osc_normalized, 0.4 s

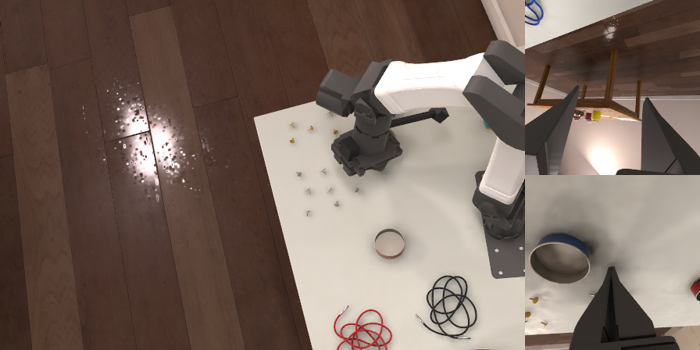R 254 -424 814, 19 15 -97, -48 88 5, 1. L 317 328 931, 59 -30 -75, 46 89 1, 75. Camera 300 287 2205, 11 -45 -88, -99 4 -14

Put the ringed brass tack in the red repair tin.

[0.002, 0.002, 0.020, 0.004, -0.002, 0.011, 1.00, 0.000, 0.000, 0.000, 0.000, 0.000, 0.000, -1.00]
